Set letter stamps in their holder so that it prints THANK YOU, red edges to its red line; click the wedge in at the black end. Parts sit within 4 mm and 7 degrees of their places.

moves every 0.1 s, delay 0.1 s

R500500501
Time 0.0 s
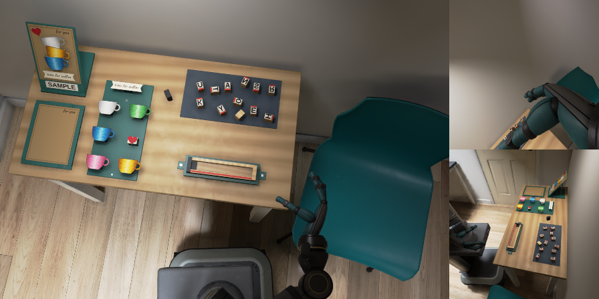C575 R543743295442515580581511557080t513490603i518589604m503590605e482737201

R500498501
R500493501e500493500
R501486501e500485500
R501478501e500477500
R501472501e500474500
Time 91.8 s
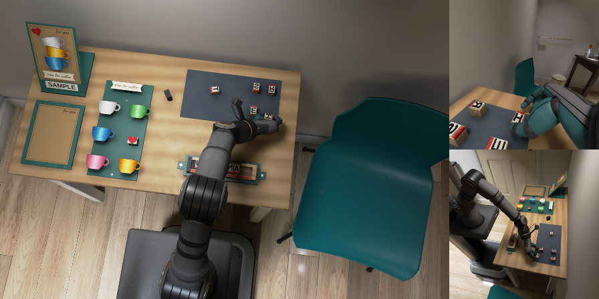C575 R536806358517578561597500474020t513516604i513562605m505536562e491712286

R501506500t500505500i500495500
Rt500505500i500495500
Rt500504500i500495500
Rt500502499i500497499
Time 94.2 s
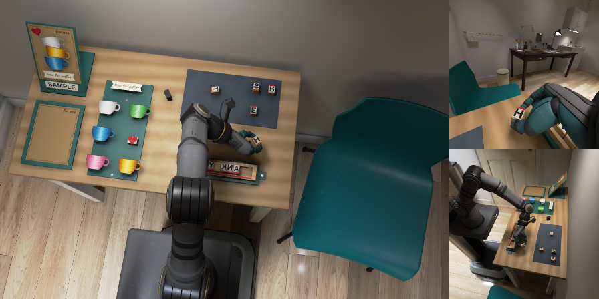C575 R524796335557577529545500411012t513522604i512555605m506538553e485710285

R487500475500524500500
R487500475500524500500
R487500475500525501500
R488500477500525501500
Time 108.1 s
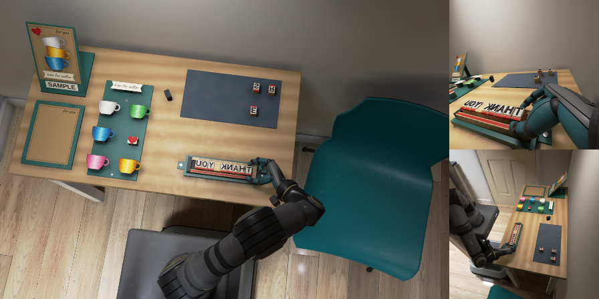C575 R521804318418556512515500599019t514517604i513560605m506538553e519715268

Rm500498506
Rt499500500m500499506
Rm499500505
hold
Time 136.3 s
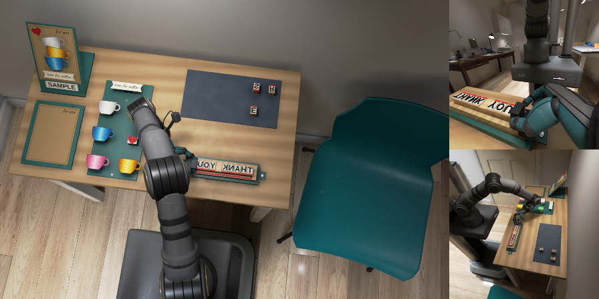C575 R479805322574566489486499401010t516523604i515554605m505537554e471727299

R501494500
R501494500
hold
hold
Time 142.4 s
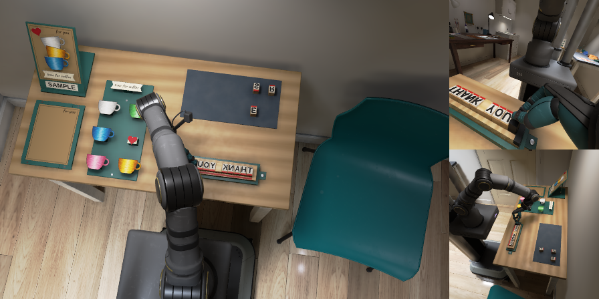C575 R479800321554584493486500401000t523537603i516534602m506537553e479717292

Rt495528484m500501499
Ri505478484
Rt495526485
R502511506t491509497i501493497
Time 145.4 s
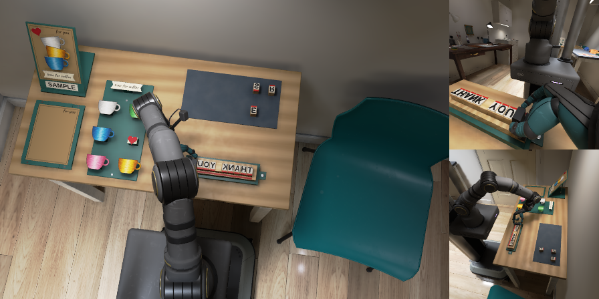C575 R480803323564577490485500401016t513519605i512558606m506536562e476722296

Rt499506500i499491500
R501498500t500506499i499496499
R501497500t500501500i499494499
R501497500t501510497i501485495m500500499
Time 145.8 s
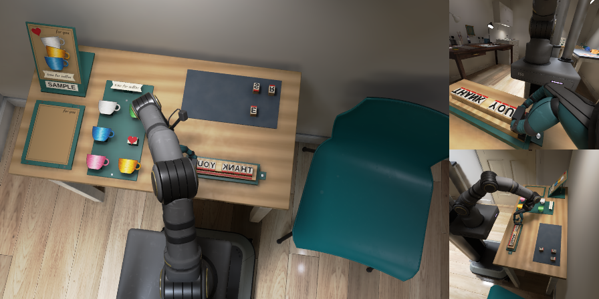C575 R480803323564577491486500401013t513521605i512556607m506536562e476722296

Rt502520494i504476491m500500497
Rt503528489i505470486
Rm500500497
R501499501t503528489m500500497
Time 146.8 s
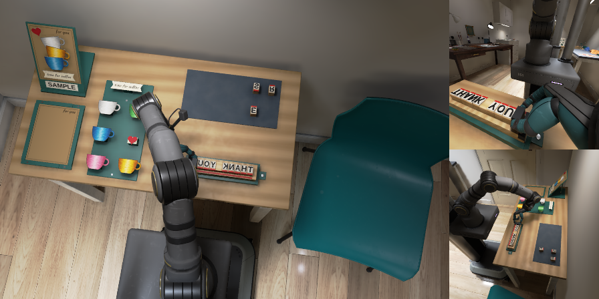C575 R480802323564577491486500401011t513522604i513554606m506536556e476722296

R501504500t501507498i501492498m500500499
Rt500499500i499500500m500500501
R502501500i498501500
Rt499498500i499501499
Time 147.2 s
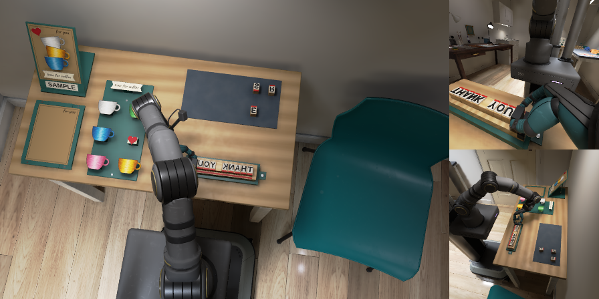C575 R480803323564577491486500401013t514521605i514557607m506536555e476722296

Rt499498500i499501499
Rt499494500i499506499m500500502
Rt499493500i499509499m500500504
Rt500496500i500507499m500500505
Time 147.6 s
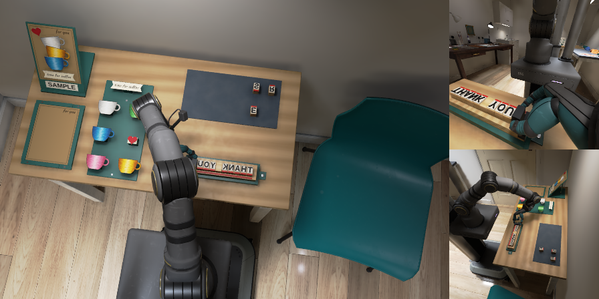C575 R480803323564577491486500401019t513517605i513560606m506536556e476722296

Rt500499500i500502500m499500504
R501498500t500498500i500502500m499500503
R501488500t500496500i500503500
R501476500500499500500
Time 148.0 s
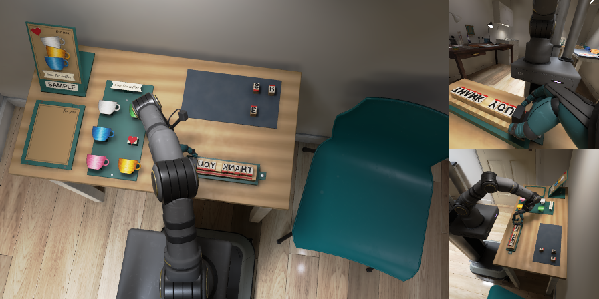C575 R480803323564577491486500401025t513514605i513566605m505536561e476722296

R500469497500496500500
R500467494500491500500
R500471490500485500500
R499474486500480500500
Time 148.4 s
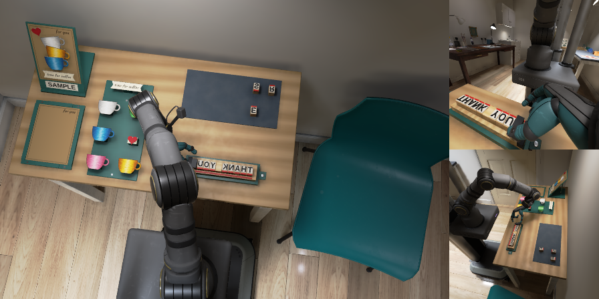C575 R480793322564577495492500400029t513511605i513568605m505536562e476715290

R498474481500477500500
R498471477500475499500
R499470475500475499500
R499473475500475499500
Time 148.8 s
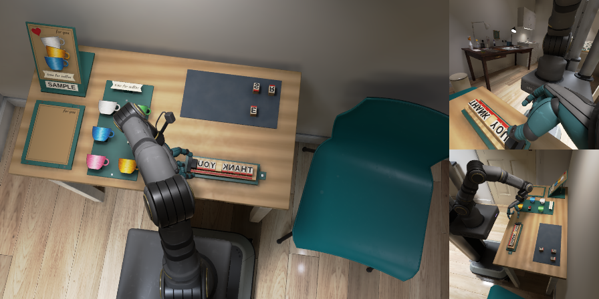C575 R479784316563577513519501402029t513511605i513568605m505536562e474705278

R499482478500476500500
R499491481499477500500
R500497485499480500500
R501499490499484500500
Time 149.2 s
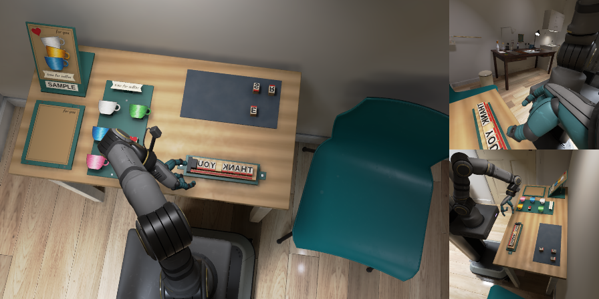C575 R478778309557576530546501411029t513511605i513568605m505536562e473698265

R501500494
R501500498500496500500
hold
hold
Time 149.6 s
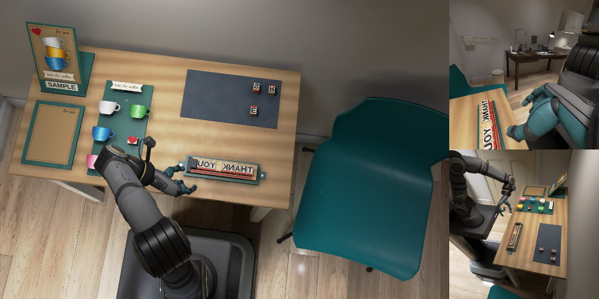C575 R478778307554577536555500417029t513511605i513568605m505536562e473697261

hold
hold
hold
hold
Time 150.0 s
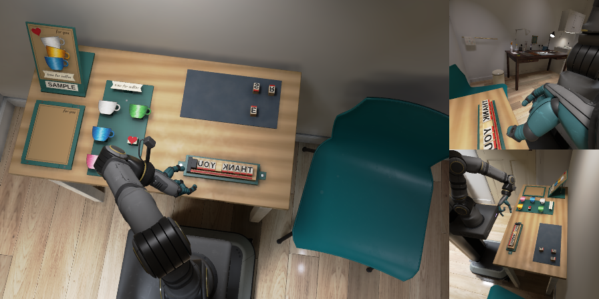C575 R478778307554576536555500417029t513511605i513568605m505536562e473697261

hold
hold
hold
hold
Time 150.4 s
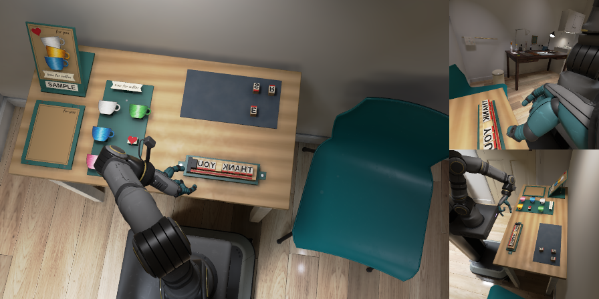C575 R478778307554576536555500417029t513511605i513568605m505536562e473697261

done
